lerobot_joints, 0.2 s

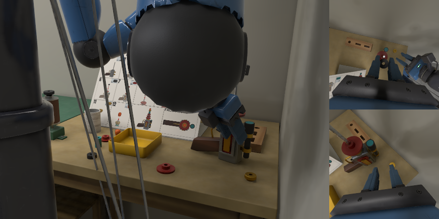R joints -42 -34 123 -30 -64 -126, 327 -130 116, 61 -5 -79, -9 -100 0, 31. L joints -33 5 127 12 -108 160, 406 -51 282, 22 -38 -90, -87 -50 0, 25. Torso joints 841. Base. Camera -232 -508 356, 64 72 -27, 75 -66 2
{"right_j1.pos": -41.6, "right_j2.pos": -33.7, "right_j3.pos": 123.0, "right_j4.pos": -29.9, "right_j5.pos": -64.3, "right_j6.pos": -126.0, "right_grip.pos": 33, "left_j1.pos": -33.1, "left_j2.pos": 5.3, "left_j3.pos": 126.7, "left_j4.pos": 12.3, "left_j5.pos": -108.1, "left_j6.pos": 159.5, "left_grip.pos": 27, "t1.pos": 841.0, "forward.pos": 0.0, "left.pos": 0.0, "turn_left.pos": 0.0}

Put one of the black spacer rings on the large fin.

{"right_j1.pos": -41.5, "right_j2.pos": -33.7, "right_j3.pos": 123.0, "right_j4.pos": -29.8, "right_j5.pos": -64.2, "right_j6.pos": -126.1, "right_grip.pos": 33, "left_j1.pos": -33.6, "left_j2.pos": 6.2, "left_j3.pos": 125.5, "left_j4.pos": 12.1, "left_j5.pos": -107.6, "left_j6.pos": 159.8, "left_grip.pos": 0, "t1.pos": 841.0, "forward.pos": 0.0, "left.pos": 0.0, "turn_left.pos": 0.0}
